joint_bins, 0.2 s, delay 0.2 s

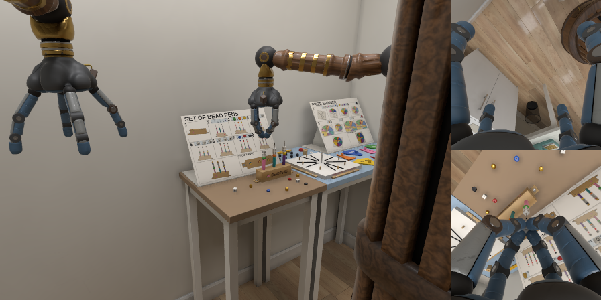R joints 36 30 -80 94 30 -99 37, 592 -52 999, 0 0 -100, 98 18 0, 8, tips 0 -14 178, 14 0 179, 0 14 178, -14 0 179. L joints 107 61 -106 114 57 -89 117, 419 572 1090, 0 0 -100, 26 -97 0, 195, tips 0 110 179, 110 0 179, 0 -110 179, -110 0 179. Torso joints 658. Base. Camera -261 470 1225, 89 -37 -28, -39 -92 -2

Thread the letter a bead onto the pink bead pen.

127 126 127 123 126 133 126 0 128 128 128 128 128 128 128 128 128 128 128 128 128 128 128 128 128 128 128 255 128 128 128 128 128 128 128 128 128 128 128 128 128 128 128 128
